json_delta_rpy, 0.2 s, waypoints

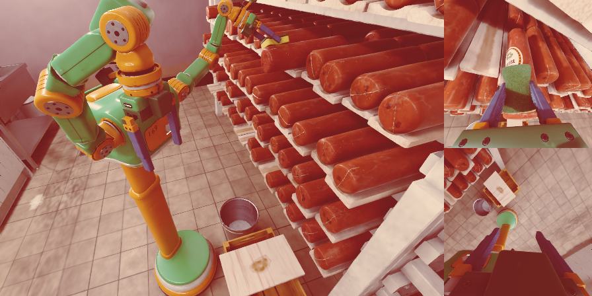R 336 -180 1332, 0 0 -100, 0 -100 0, 80. L 345 501 1379, 77 32 -56, 62 -61 50, 47. Camera 626 -418 1617, -41 66 -63, 88 48 -7

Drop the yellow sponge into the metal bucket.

{"right": {"position": {"x": 0.2, "y": -0.9, "z": -0.1}}, "left": {"position": {"x": -11.3, "y": -3.2, "z": 2.1}, "rotation": {"roll": 0.2, "pitch": -1.6, "yaw": 1.1}, "grip": 0.56}}
